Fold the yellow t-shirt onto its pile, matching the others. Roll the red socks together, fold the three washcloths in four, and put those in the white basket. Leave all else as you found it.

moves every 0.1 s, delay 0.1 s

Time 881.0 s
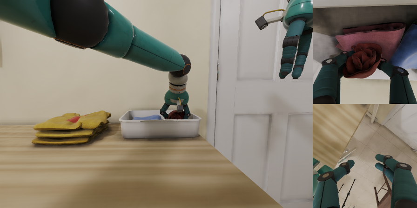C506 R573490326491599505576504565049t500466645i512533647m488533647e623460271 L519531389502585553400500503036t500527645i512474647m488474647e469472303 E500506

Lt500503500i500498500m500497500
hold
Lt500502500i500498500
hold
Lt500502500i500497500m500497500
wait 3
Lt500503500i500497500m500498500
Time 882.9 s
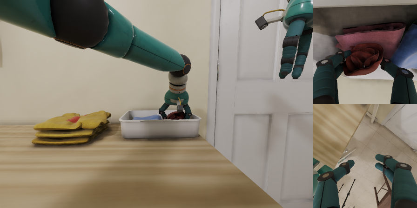C506 R573490326491599505576504565049t500466645i512533647m488533647e623460271 L519531389502585553400500503057t500538645i512464647m488464647e469472303 E500506

Lt500501500
Lt500502500i500497500m500497500
Lt500502500
Li500498500
hold
Lt500503500i500497500m500497500
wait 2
Li500499500
Lt500503500i500497500m500497500
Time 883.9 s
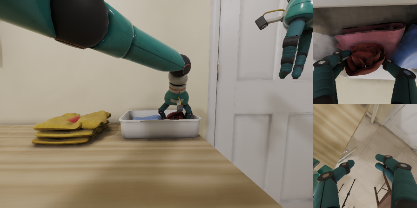C506 R573490326491599505576504565049t500466645i512533647m488533647e623460271 L519531389502585553400500503069t500544645i512457647m488458647e469472303 E500506

hold
Li500498500
hold
Lt500503500i500497500m500497500
hold
Lt500502500i500498500
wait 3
Lt500503500i500497500m500497500
hold
L500499500
hold
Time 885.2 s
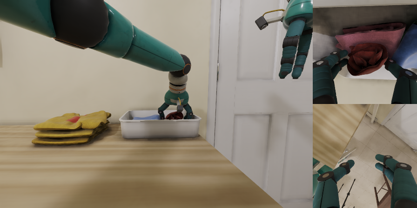C506 R573490326491599505576504565049t500466645i512533647m488533647e623460271 L519531389502585553400500503081t500550645i512452647m488451647e469472303 E500506

L500499500t500503500i500497500m500497500
L500498500
L500496500t500504500i500496500m500496500
L500495500i500497500
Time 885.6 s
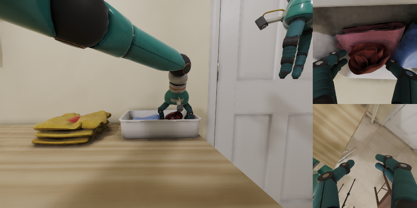C506 R573490326491599505576504565049t500466645i512533647m488533647e623460271 L519530389502585553400500503086t500552646i512449647m488449647e469472303 E500506

L500494500t500504500i500496500m500496500
L500493500
L500492500t500504500i500495500m500496500
L500491500t500503500
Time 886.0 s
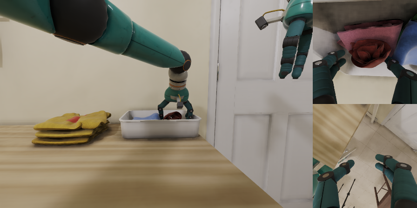C506 R573490326491599505576504565049t500466645i512533647m488533647e623460271 L519527389502585553400500503093t500556646i512445647m488445647e469470303 E500506

L500489500t500504500i500496500m500496500
L500488500i500497500
L500487500t500505500i500496500m500495500
L500486500
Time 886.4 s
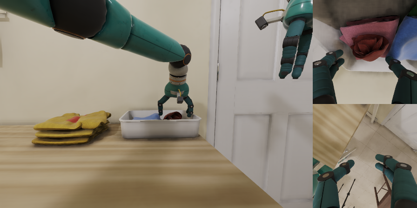C506 R573490326491599505576504565049t500466645i512533647m488533647e623460271 L519523389502585553400500503101t500560646i512441647m488441647e468468303 E500506

L500484500i500497500
L500483500
L500487500t500501500
hold
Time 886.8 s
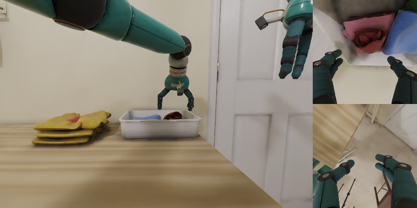C506 R573490326491599505576504565049t500466645i512533647m488533647e623460271 L519516389502585553400500503108t500563646i512438647m488438647e468464303 E500506

L500499500
hold
hold
L500496499e501493500
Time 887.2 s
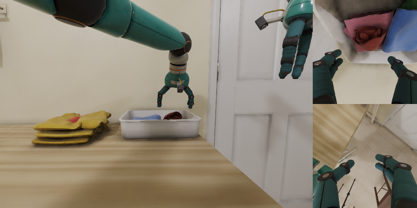C506 R573490326491599505576504565049t500466645i512533647m488533647e623460271 L519514389502585553400500503109t500564646i512437647m488438647e468463302 E500506

L499490498499500501500
L498482497498501501500
L497479495497501500500
L495477494497500500500
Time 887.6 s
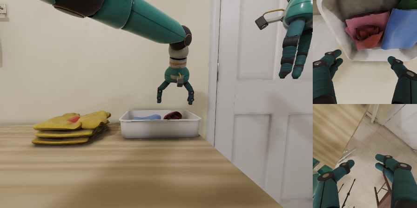C506 R573489326491599505576504565049t500466645i512533647m488533647e623460271 L519509388502586551400499504109t500564646i512437647m488438647e469460302 E500506

L495479493496499500500
L495480492496499500500
L494482491496499500500
L492483491496498500500
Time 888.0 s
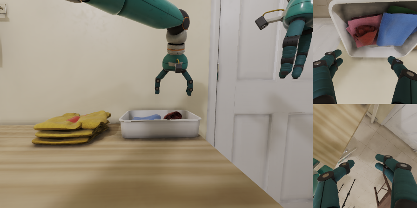C506 R573489326491599505576504565049t500466645i512533647m488533647e623460271 L516500385501588547400500503109t500564646i512437647m488438647e467454302 E500506

L492484491496498500500
L494488492496499500500
L495493495497499500500
L497497497
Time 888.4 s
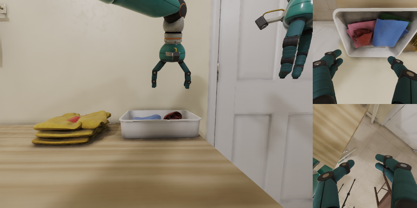C506 R573489326491599505576504565049t500466645i512533647m488533647e623460271 L513494381500591542400500501109t500564646i512437647m488438647e464450302 E500506

hold
hold
hold
Rt500498500i500502500m500502500 L497498498499500500500t500508500i500491500m500491500
Rt500496500i500504500m500504500 L491495495t500508501i500489500m500488500
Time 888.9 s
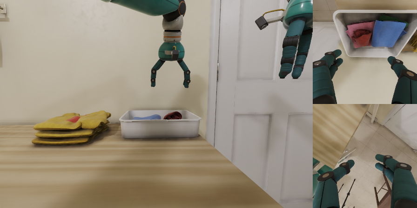C506 R573489326491599505576504565049t500466645i512533647m488533647e623460271 L513493381500591541400500500110t500564646i512437647m488438647e463449302 E500506

Rt500495500i500505500m500505500 L483491490497500500500t500507500
L476488485496500500500t500505500
Rt500492500i500508500m500508500 L471486482495500500500i500499500m500499500e461482499
Rt500496500i500504500m500504500 L467485479494500500500e460483498
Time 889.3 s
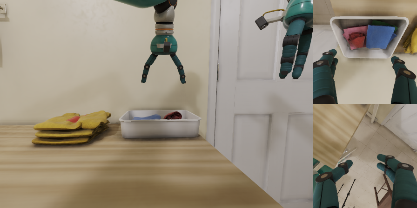C506 R573489326491599505576504565059t500462645i512537647m488537647e623460271 L504489376500593537400500500126t500574646i512426647m488426647e452446303 E500506

Rt500490500i500510500m500510500 L466486478494500500500
Rt500497500i500504500m500503500 L466488478494500500500
Rt500490500i500511500m500511500 L466491477493500500500
Rt500497500i500504500m500504500 L466492477493500500500
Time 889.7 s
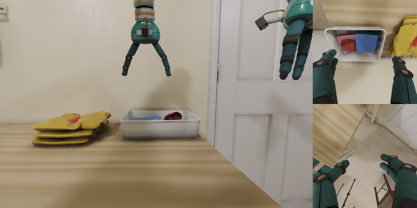C506 R573490326491599505576504565074t500454645i512545647m488545647e623460271 L489484366500596529400500500126t500575646i512426647m488426647e434440302 E500506

Rt500489500i500511500m500511500 L467494477493500500500
Rt500497500i500503500m500503500 L467495477493500500500e468494489
Rt500489500i500510500m500510500 L467496476493500500500
Rt500498500i500502500m500502500 L467496476493500500500
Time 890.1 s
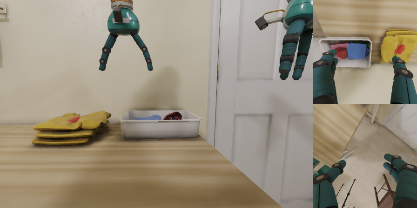C506 R573490326491599505576504565090t500446646i512553647m488553647e623460271 L474481355500598520400500500126t500575646i512426647m488426647e419438298 E500506

Rt500490500i500510500m500510500 L467497476493500500500
Rt500497500i500502499m500502499 L468497476493500500500
Rt500490499i500510499m500510499 L471498478494500501500
Rt500495500i500502499m500503499 L475499481494500501500
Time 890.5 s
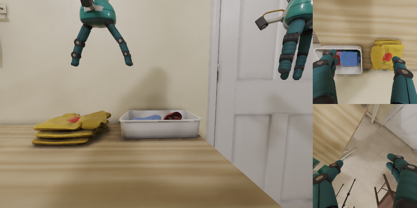C506 R573490326491599505576504565105t500438646i512560647m488560647e623460271 L460480344500599510400500500126t500575646i512426647m488426647e405438292 E500506

Rt500490500i500510500m500511500 L482500487496500500500e486498490
Rt500494501i500510500m500510500 L489500492497500500500
Rt500494500 L495499496
Rt500496500
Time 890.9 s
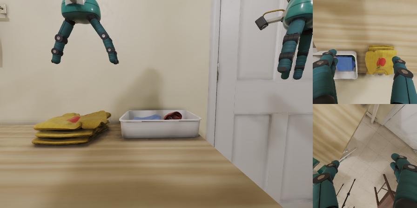C506 R573490326491599505576504565126t500428646i512572647m488572646e623460271 L453479339500600505400500500126t500575646i512426647m488426647e398437288 E500506

L500500500
hold
hold
hold
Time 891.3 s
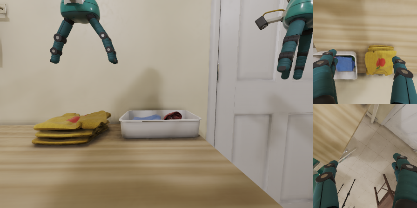C506 R573490326491599505576504565126t500425646i512574647m488574646e623460271 L453479339499600505400499500126t500575646i512426647m488426647e398437288 E500506

hold
hold
hold
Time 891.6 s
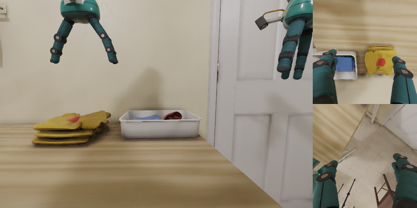C506 R573490326491599505576504565126t500425646i512574647m488574646e623460271 L453479339499600505400499500126t500575646i512426647m488426647e398437288 E500506

hold
hold
hold
hold
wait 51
done
